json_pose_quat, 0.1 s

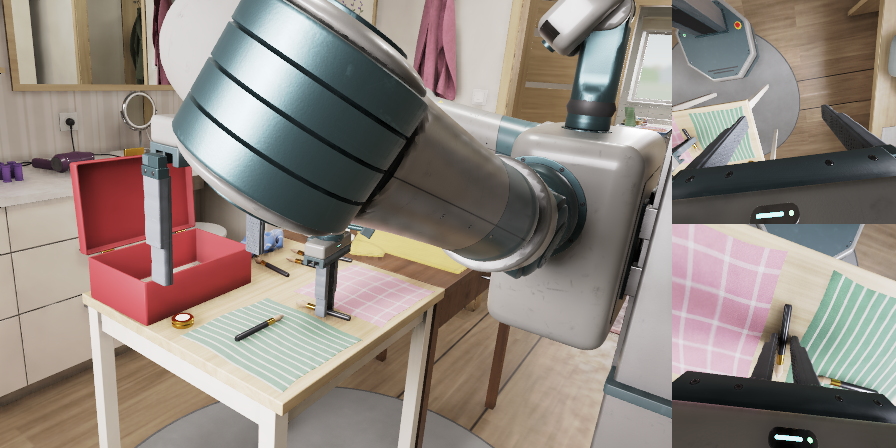R 499 11 13, 0 0 -100, -16 99 0, 23. L 338 467 303, 1 0 -100, 1 100 0, 128. Base. Camera -111 859 534, 55 -78 -30, -80 -59 7
{"right": {"position": [0.499, 0.011, 0.013], "rotation": [0.000, 0.078, -0.997, -0.001], "gripper": 0.023}, "left": {"position": [0.338, 0.467, 0.303], "rotation": [0.003, 0.005, 1.000, 0.002], "gripper": 0.128}, "base": [0.000, 0.000, 0.000]}

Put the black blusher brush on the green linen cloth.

{"right": {"position": [0.499, 0.011, 0.012], "gripper": 0.000}, "left": {"position": [0.338, 0.468, 0.303]}}
